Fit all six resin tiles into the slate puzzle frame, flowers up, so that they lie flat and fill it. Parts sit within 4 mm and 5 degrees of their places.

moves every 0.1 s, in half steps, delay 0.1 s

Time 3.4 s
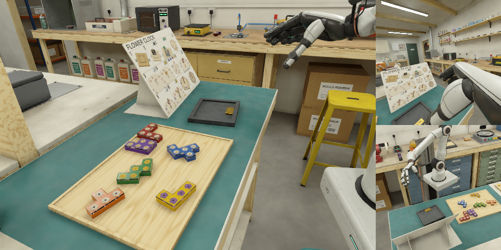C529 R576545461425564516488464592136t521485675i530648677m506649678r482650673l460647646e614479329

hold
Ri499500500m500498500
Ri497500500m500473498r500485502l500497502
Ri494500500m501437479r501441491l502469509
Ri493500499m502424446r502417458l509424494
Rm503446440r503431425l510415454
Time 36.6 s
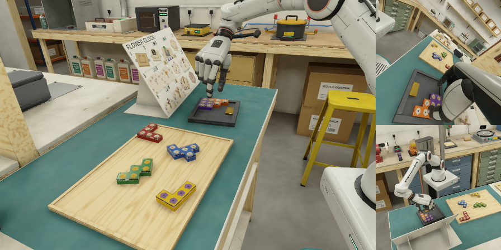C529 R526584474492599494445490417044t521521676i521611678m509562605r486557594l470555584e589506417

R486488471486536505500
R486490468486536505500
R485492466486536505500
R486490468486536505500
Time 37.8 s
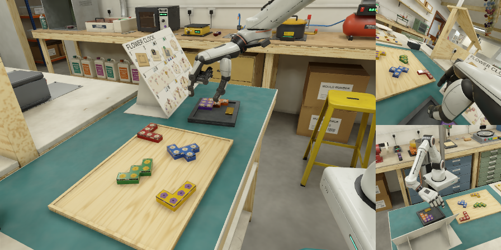C529 R514579452472594478405470490044t521521676i521611678m509562605r486557594l470555584e602484392

R478494454490538500500
R477494452492536499500
R474496449492536499500
R473496448492538499500
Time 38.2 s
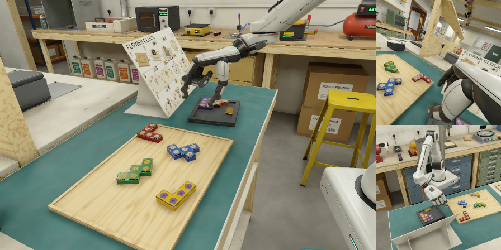C529 R509579443467592479406470519044t521521676i521611678m509562605r486557594l470555584e606478379

R473496445493536498500
R472496443493536498500
R471498442494534499500
R471498442494532499500
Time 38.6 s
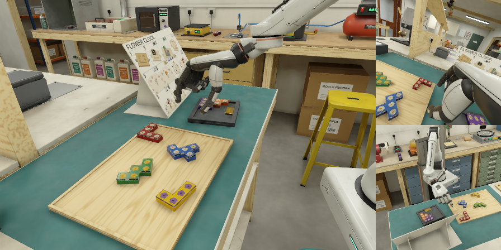C529 R502578432463591482415474546044t521521676i521611678m509562605r486557594l470555584e611475365

R471500442492530499500
R469500443492528499500
R469502443493528498500
R469500443493528498500
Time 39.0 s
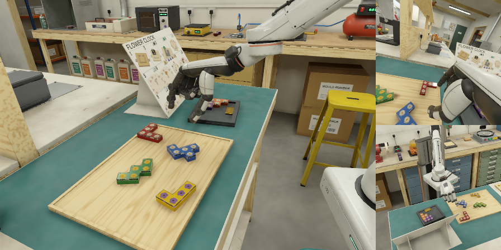C529 R495579419460590486428478566044t521521676i521611678m509562605r486557594l470555584e617474358

R469502443493528498500
R469502443493528498500
R468506444492528496500
R468508444491528494500
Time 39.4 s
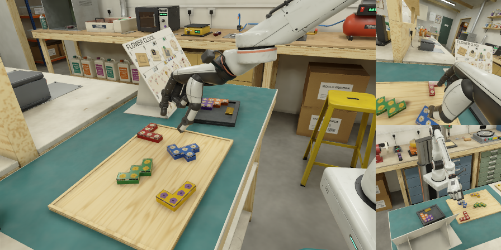C529 R489579407458590490444483581044t521521676i521611678m509562605r486557594l470555584e618474356

R468510444492528493500
R469512443492528493500
R468512444492530493500
R466514445491532492500
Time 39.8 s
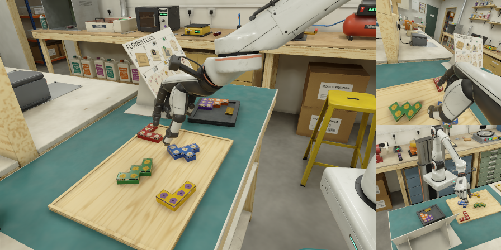C529 R482581395460591494463490593044t521521676i521611678m509562605r486557594l470555584e611475357

R467518447491534492500
R469524448491534492500
R476532458494526489500
R484536472496518491500
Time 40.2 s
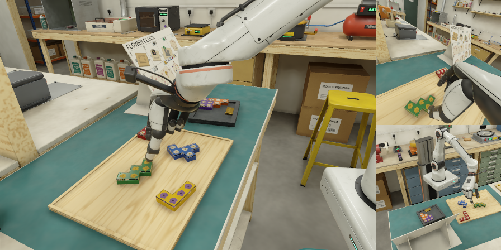C529 R475585383464593498488498599044t521521676i521611678m509562605r486557594l470555584e597477355

R492524489496510495500
R499508498499502498500
hold
hold
